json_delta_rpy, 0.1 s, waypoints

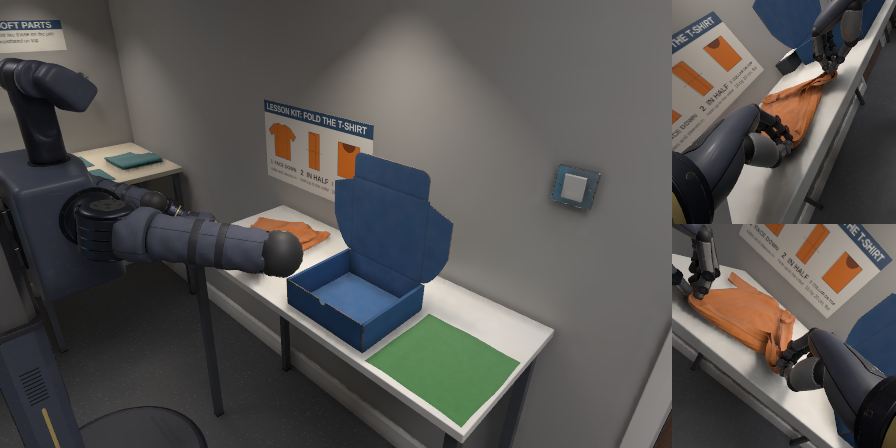R 443 -122 855, 36 7 -93, 91 19 36, 0, tips 15 51 119, 22 56 124, 4 57 124, -13 54 122, -28 56 109. L 451 77 850, 28 -24 -93, -71 60 -37, 0, tips 18 -47 121, 23 -59 125, 4 -55 124, -12 -54 121, -28 -56 109. Base. Camera -173 -1077 1549, 64 63 -44, 71 -71 1

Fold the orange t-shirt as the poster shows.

{"right": {"position": {"x": -0.5, "y": 0.0, "z": -6.8}, "rotation": {"roll": 0.0, "pitch": -0.4, "yaw": 0.4}, "thumb": {"thumb_x": 4.3, "thumb_y": 18.1, "thumb_z": -10.4}, "index": {"index_x": -1.8, "index_y": -15.0, "index_z": -6.9}, "middle": {"middle_x": 0.4, "middle_y": -6.5, "middle_z": -3.4}, "ring": {"ring_x": 0.0, "ring_y": 0.8, "ring_z": 0.0}, "little": {"little_x": 0.1, "little_y": 0.5, "little_z": 0.0}}, "left": {"position": {"x": -0.6, "y": 0.6, "z": -0.2}, "rotation": {"roll": 0.0, "pitch": -0.3, "yaw": 0.0}, "thumb": {"thumb_x": 1.9, "thumb_y": -23.8, "thumb_z": -13.6}, "index": {"index_x": -3.6, "index_y": 17.8, "index_z": -7.3}, "middle": {"middle_x": 0.0, "middle_y": 5.5, "middle_z": -2.7}, "ring": {"ring_x": 0.0, "ring_y": -0.7, "ring_z": 0.0}, "little": {"little_x": 0.1, "little_y": 0.0, "little_z": 0.0}}, "base": {"forward": -0.7, "left": 0.0, "turn_left": 0.0}}
